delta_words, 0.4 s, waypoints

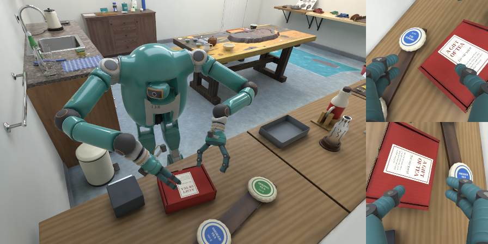R -31 646 464, 63 77 -2, 48 -41 -77, 65, tips 0 -44 145, 12 38 147, -12 38 147. L 128 645 533, -21 61 -76, -84 30 46, 89, tips 0 54 146, 12 -52 146, -12 -52 147. Base. Camera 797, 1 62 79, 100 -2 0

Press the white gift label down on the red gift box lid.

R left 56 up 29 away 10 tipnear 2 ccw 7 tipright 1 close 4t500504500i500500500m500501500 L right 35 up 22 away 21 tipaway 2 cw 4 open 1t500500500i500500500m500500500
